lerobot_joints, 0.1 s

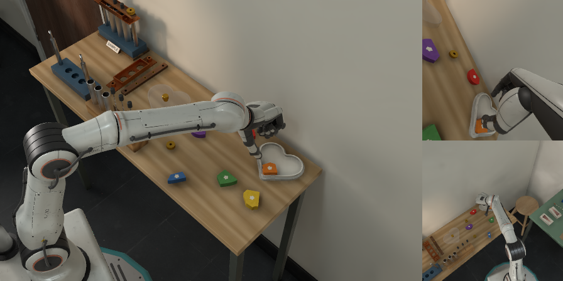R joints 6 12 91 10 45 -74, 727 -21 879, 21 -25 -94, 79 61 1, 37, tips 21 26 177, 21 107 179, 9 61 105, -14 57 94, -30 56 85. Torso joints 263. Base. Camera 180 -701 1968, 30 55 -78, 87 -49 -1
{"j1.pos": 6.0, "j2.pos": 12.4, "j3.pos": 91.3, "j4.pos": 10.3, "j5.pos": 44.7, "j6.pos": -74.3, "grip.pos": 27, "thumb_x.pos": 21.4, "thumb_y.pos": 25.9, "thumb_z.pos": 176.6, "index_x.pos": 21.0, "index_y.pos": 106.6, "index_z.pos": 178.6, "middle_x.pos": 8.9, "middle_y.pos": 61.4, "middle_z.pos": 104.8, "ring_x.pos": -13.7, "ring_y.pos": 56.8, "ring_z.pos": 94.1, "little_x.pos": -29.9, "little_y.pos": 55.8, "little_z.pos": 84.7, "t1.pos": 263.4, "forward.pos": 0.0, "left.pos": 0.0, "turn_left.pos": 0.0}

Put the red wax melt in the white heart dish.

{"j1.pos": -1.2, "j2.pos": 8.7, "j3.pos": 98.3, "j4.pos": -4.3, "j5.pos": 30.7, "j6.pos": -54.1, "grip.pos": 27, "thumb_x.pos": 21.4, "thumb_y.pos": 26.0, "thumb_z.pos": 176.7, "index_x.pos": 20.9, "index_y.pos": 106.6, "index_z.pos": 178.6, "middle_x.pos": 8.8, "middle_y.pos": 61.5, "middle_z.pos": 105.0, "ring_x.pos": -13.8, "ring_y.pos": 56.9, "ring_z.pos": 94.3, "little_x.pos": -29.5, "little_y.pos": 55.8, "little_z.pos": 84.8, "t1.pos": 263.4, "forward.pos": -0.2, "left.pos": 0.2, "turn_left.pos": 0.0}
